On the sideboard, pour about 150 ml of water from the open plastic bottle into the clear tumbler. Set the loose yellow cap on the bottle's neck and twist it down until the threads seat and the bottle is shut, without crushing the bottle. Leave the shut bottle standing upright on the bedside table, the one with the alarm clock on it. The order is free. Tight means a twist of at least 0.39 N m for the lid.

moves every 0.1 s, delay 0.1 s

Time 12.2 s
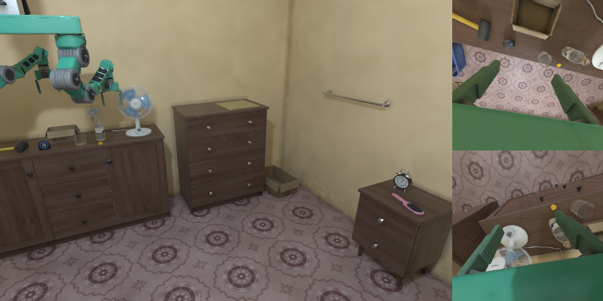C522 R297597728500600500409500459104e295564638 L190575729500600500591500541104e188536637

hold
B501496500
B504487499
B508474497
B512461496
B515451495
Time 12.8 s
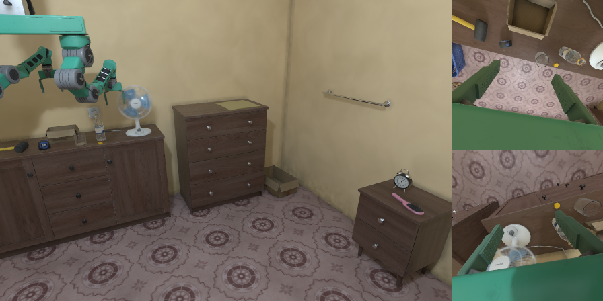C522 R305598734500600500408500460104e303564644 L198575736500600500592500540104e196536644

B517444495
B518440495
B518439494
B517441494
B516447495
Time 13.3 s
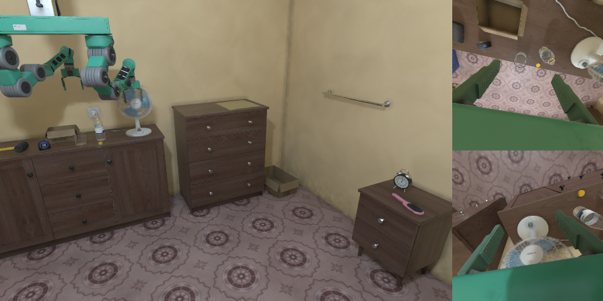C522 R332597754500600500408500462104e328564664 L226575758500600500592500538104e221536666

B514456496
B510466497
B506478498
B503491499
hold
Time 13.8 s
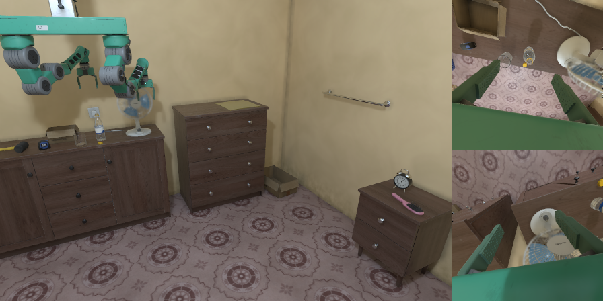C522 R347597764500600500407500463104e341564674 L240575769500600500593500537104e235536678

hold
hold
hold
hold
hold
R497501496500497497500 L503508495500502500500
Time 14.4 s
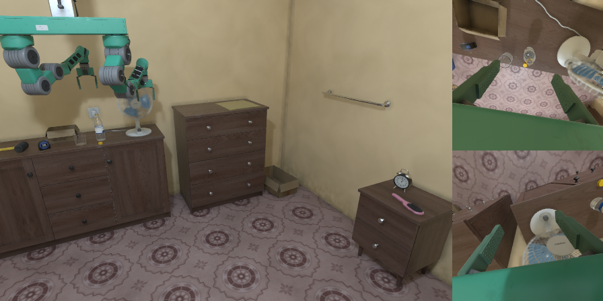C522 R346597763500600500407500463104e341564674 L239575769500600500593500537104e234536677

R493503492500493494500 L506517490500504500492
R488506485500488491500 L510531482500507500500
R485508482500485489500 L512540477500509500485
R483508480501482487500 L514548472500511500500
R482508479501479486500 L516550471500512500480
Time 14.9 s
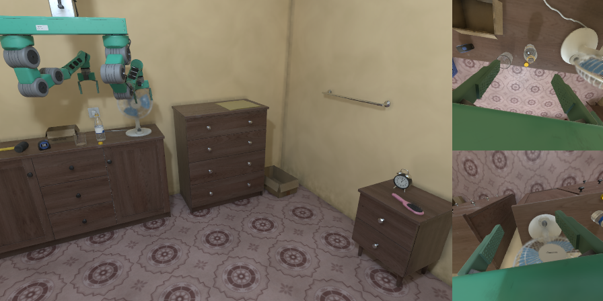C522 R341600757513599502416512447104e341565665 L243588761500600500596500528099e235547668

R481508479501478485500 L517552470500513500500
R481507481502478486500 L517552470500512500490
R481507483504477487500 L516551470500512500500
R481507484505477488500 L516551471500512500493
R481507484505477488500 L515551473500512500500
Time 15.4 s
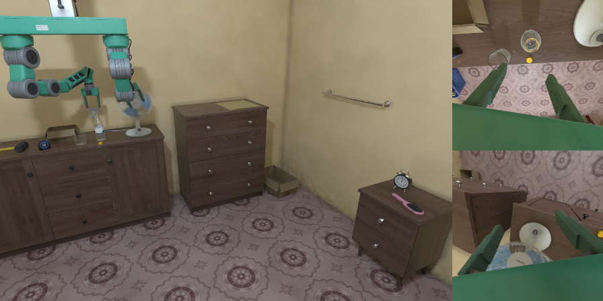C522 R332603748534593516448533421104e350566652 L252614747500600500600500506075e236560652

R482506486505477489500 L513551477500511500494
R482506486505476489500 L510550483500509500500
R481505486505476489500 L508549487500508499496
R481505487505476489500 L505547491500507499500
R481505488504477489500 L503544494500507500500
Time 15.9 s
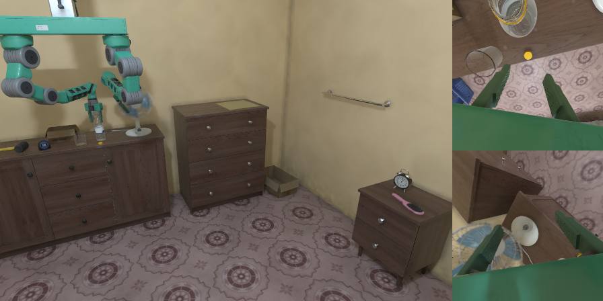C522 R323606740540583540490547412104e364569648 L258639737500600500599500490062e236569645

R482505488504477489500 L501542498500506500500
R481505488505476490500 L501540500501505500495
R481505488506476490500 L500539500501505500500
R481505488506476490500 L500537500501505500500
R481504488506476490500 L499531500500504500500
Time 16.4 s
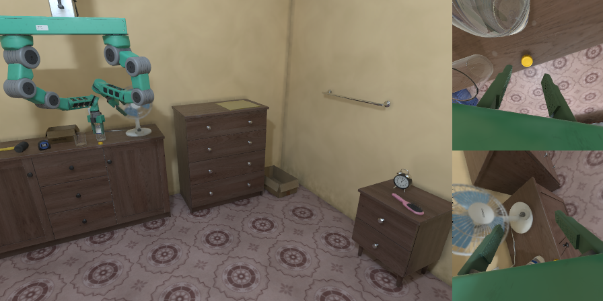C522 R313608734533571563534553422104e379569654 L258660736499600500598500480057e236574647

R480504488506476490500 L500521501
R480504488506477490500 L500510500
R479504488507476491500
R479504488508476491500 L500500500
R478504487508476491500
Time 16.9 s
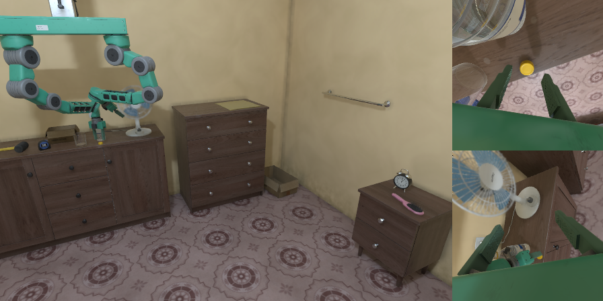C522 R303610728514558580570552451104e389568666 L258667736500600500597500477057e237575649

R477504486509477491500
R477504485509477492500
R477505484510476492500
R476504484510476492500
R475505483511477493500
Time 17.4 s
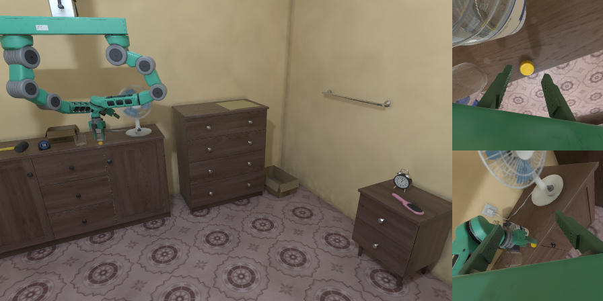C522 R292612720486543589589544492104e392567681 L258667736500600500597500477057e237575649

R474505481511477493500
R472507480512478493500
R469509481514478493500
R465516484516481492500
R462523489518484491500
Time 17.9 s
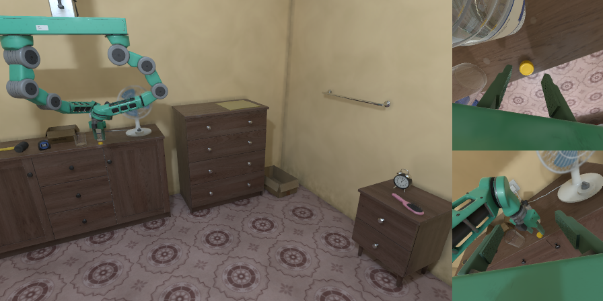C522 R278616711457527586589530535104e387570691 L258667736500600500597500477057e237575649

R464529501518490491500
R470531512518494490500
R481527517514498491500
R489520516510500493500
R495511510505500496500
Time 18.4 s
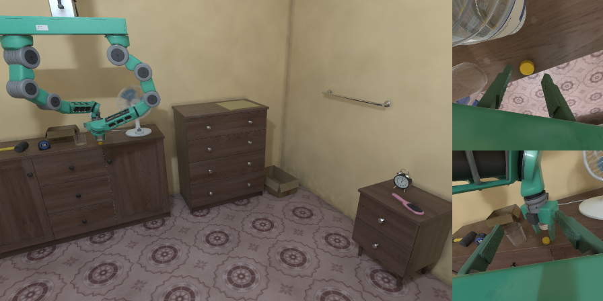C522 R263629713449510585586503551104e377580680 L258667736499600500597500477057e237575649

hold
hold
hold
Re504511500
hold
hold
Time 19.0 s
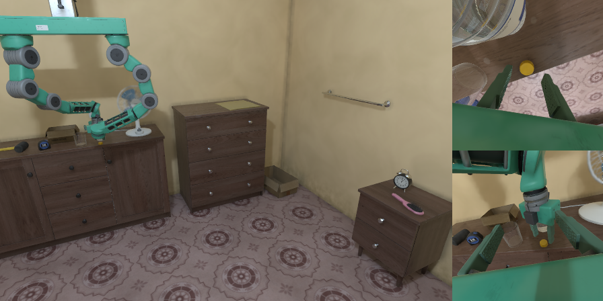C522 R263631715449509585586500551104e377581679 L258667736500600500597500477057e237575649

L500506500500501499495
L500513500500501499490
L499518499500500500500
L500517500500500500488
L500514500
L500509501
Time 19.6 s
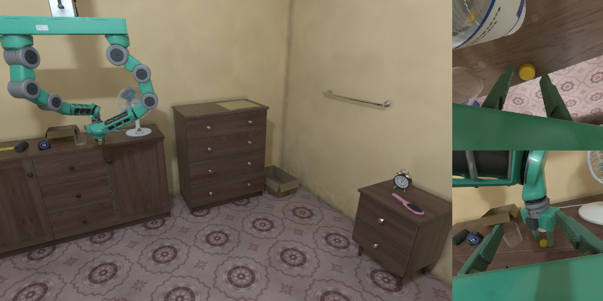C522 R263631715449509586586500551104e377581679 L258674736500600499597500477045e237577651

hold
L500502499
hold
L500500500501500500478
hold
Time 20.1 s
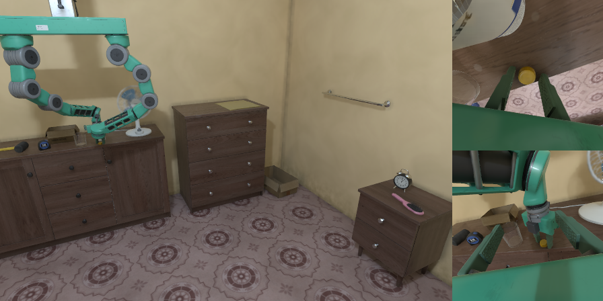C522 R263631715449509586586500551104e377581679 L258675736500600500597500476045e237577651

hold
hold
hold
hold
hold
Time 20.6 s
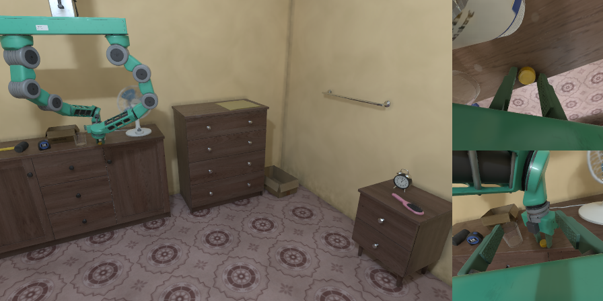C522 R263631715449509586586500551104e377581679 L258675736500600501597500476031e237577650

hold
hold
L500500500499500500492
L500493500499497500500
L499479500500493500500
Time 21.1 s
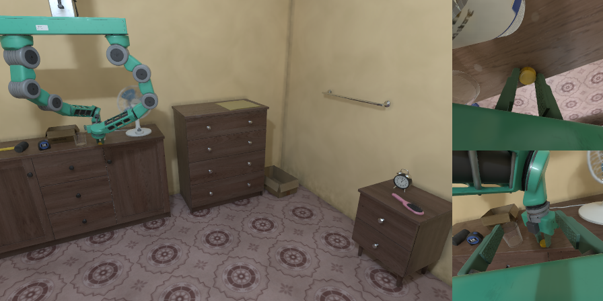C522 R263631715449509586586500551104e377581679 L258675736500600500597500477030e237577651

L497463501501488500500
L493453502500485500500
R499502507 L487448504499483500500
R497506520 L482447506499483500500
R494511534e500503487 L476449507499483500500e496486499
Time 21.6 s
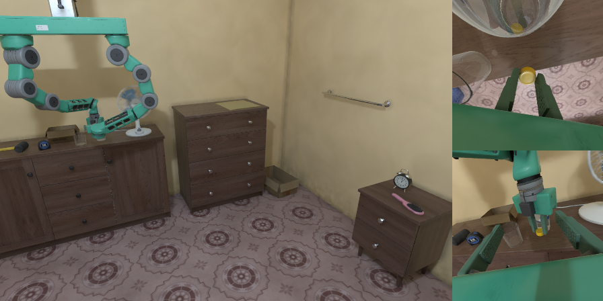C522 R262631717449509585586500551104e377581676 L254655737501600501600499499030e235574645

R493514544500501500500 L472450509499484500500
R492516550 L470452510499485501500
R492517553 L469452510500485501500
R493515546 L470453509500485501500
R495513536 L471455509499485500500
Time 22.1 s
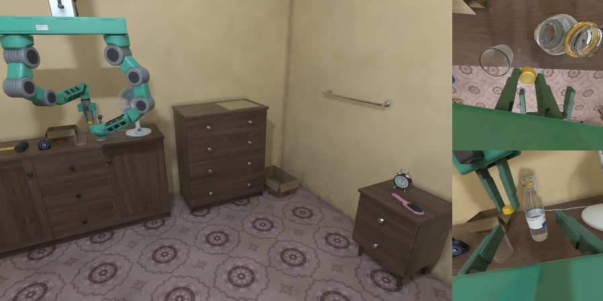C522 R258638739450508586586500551104e368586662 L241631741500600501597499526030e233568646

R497508522 L475461508499487500500
R499504511 L480468507499490500500
L487480504500493500500
L494491501
hold
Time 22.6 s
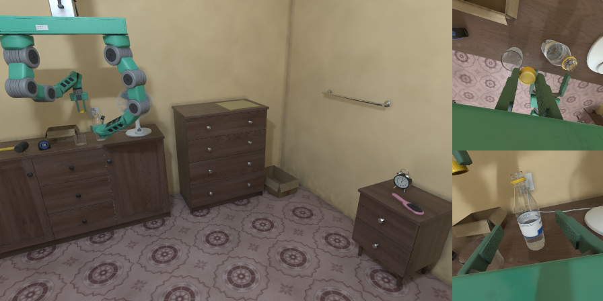C522 R257641747450509586586500551104e364587661 L231615744501600501590499543030e231564650

L500500500
hold
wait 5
R499500499
hold
hold
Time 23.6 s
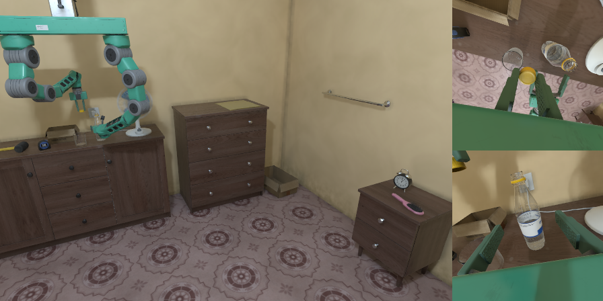C522 R257641747450509586586500551104e364587661 L231615744501600501590499543030e231564650

hold
R494507510500500501496
R488514521500500501490
R482518530
R480518533500500500482
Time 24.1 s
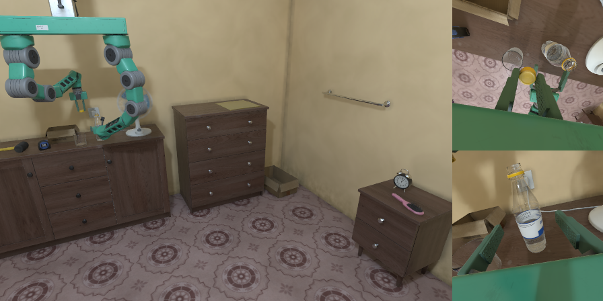C522 R252645754449508586586501551104e356590663 L231615744500600501590499543030e231564650

R481517532
R483513531499500499477
R486508526
R490506519
R494503510
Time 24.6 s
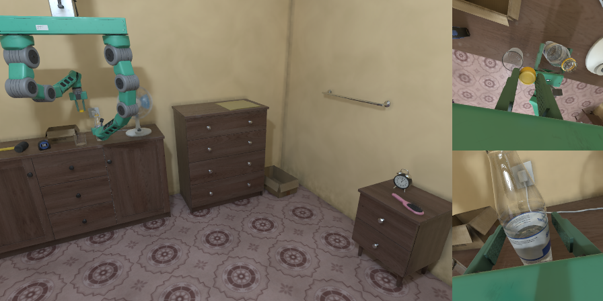C522 R244651767449509586586500551081e342592670 L231615744500600501590499543030e231564650

R498501504500500500500
hold
R500500499500500500474
R500500500
R500500500
hold
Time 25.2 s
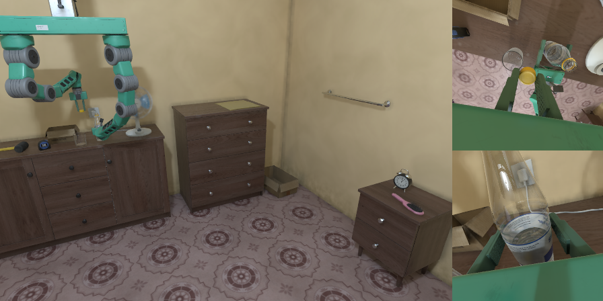C522 R244651768449509586586500551081e341592671 L231615744501600501590499543030e231564650

hold
hold
hold
hold
R500499500
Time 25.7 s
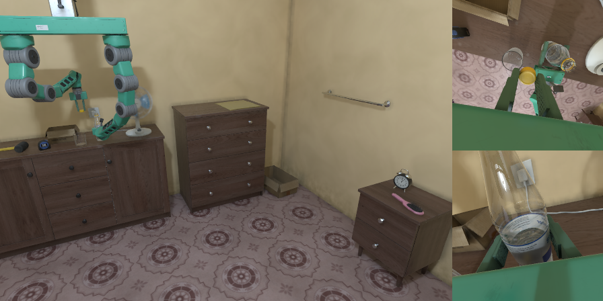C522 R244651768449509586586500551062e341592671 L231615744501600501590499543030e231564650

R500491499
R500482499
R499477501
R499479501
R500486501
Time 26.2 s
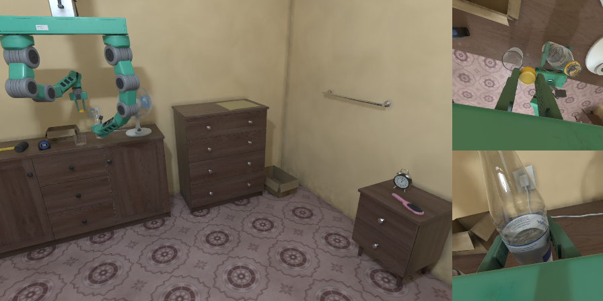C522 R244644768449509586586500551061e344592669 L231615744501600501590499543030e231564650

R500494500
hold
hold
hold
hold
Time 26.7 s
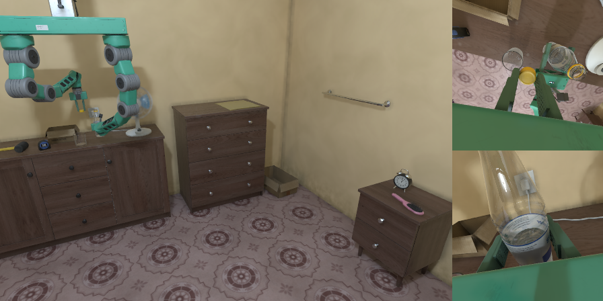C522 R244643768449509586586500551061e345592668 L231615744501600501590499543030e231564650

hold
R500500497503500496500
R501501494505500491500
R501502491508500486500
R502502490509500484500
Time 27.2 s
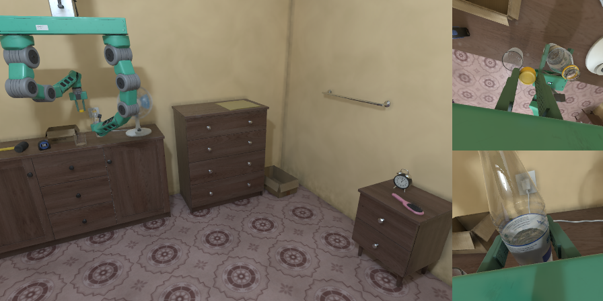C522 R244643766450509586586488550061e345591668 L231615744501600501590499543030e231564650

R501503489510499482500
R502502489510499482500
R501502489511500482500
R502502489511500482500
R501502488510500482500
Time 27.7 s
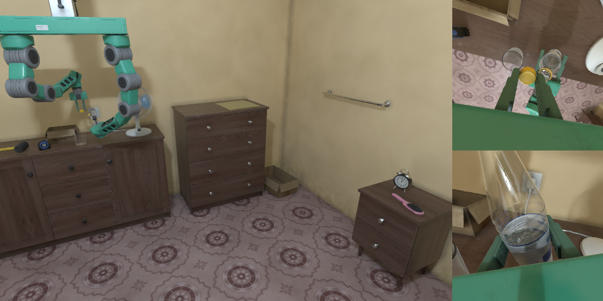C522 R245645761452507588576454545061e347591668 L231615744501600501590499543030e231564650

R502502489510500482500
R501502489510499482500
R501502490511499482500
R502502490511500482500
R503504492511500482500
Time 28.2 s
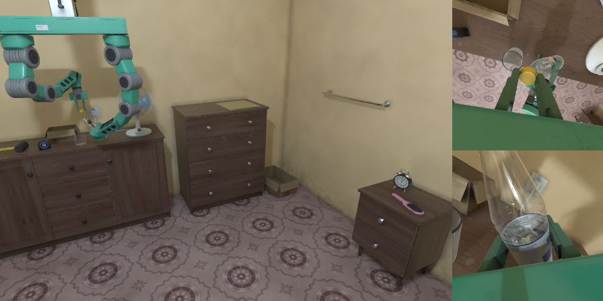C522 R246646755454506589557425534062e348591668 L231615744501600501590499543030e231564650

R504505495510500482500
R505506499510500482500
R505506501510500482500
R506507503510500482500
R505503503511500482500
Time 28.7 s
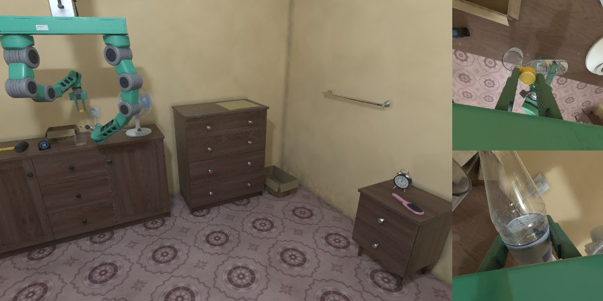C522 R248649754455503589531407519062e347591668 L231615744501600501590499543030e231564650

R505499503510500482500
R503492502509500484500
R502488501508500487500
R500488500506500490500
R499491500505500492500
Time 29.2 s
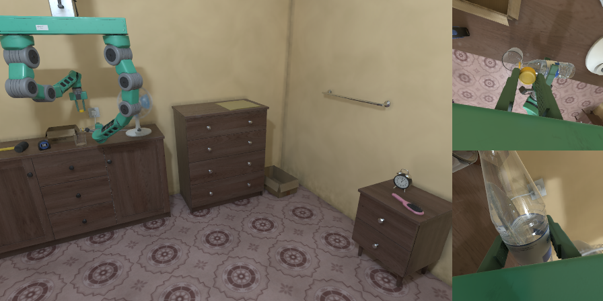C522 R250646755456501590506400504062e348590668 L231615744501600501590499543030e231564650

R499492500504500494500
R499493500503500495500
R499492500503500495500
R499493500503500494500
R499493500503500495500
